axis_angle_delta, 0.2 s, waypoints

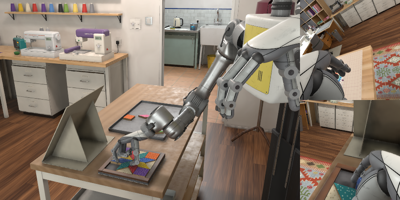R 609 -17 30, 25 41 -88, 87 -49 2, 27, tips 15 20 122, 17 81 124, 7 47 79, -11 44 70. L 404 541 481, 0 0 -100, -100 0 0, 104, tips 9 10 133, 25 -112 135, 7 -113 135, -11 -113 131. Base. Camera 645 952 651, -13 -93 -35, -99 14 0

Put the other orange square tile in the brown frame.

right position: 0.0 0.0 0.6; gripper: 2.7; thumb: 0.0 0.0 0.0; index: 0.0 0.0 0.0; middle: 0.0 0.0 0.1; ring: 0.0 0.0 0.0
left position: 0.0 0.0 0.0; rotation: 0.91 0.42 0.03 0.1
base: 0.0 0.0 0.0
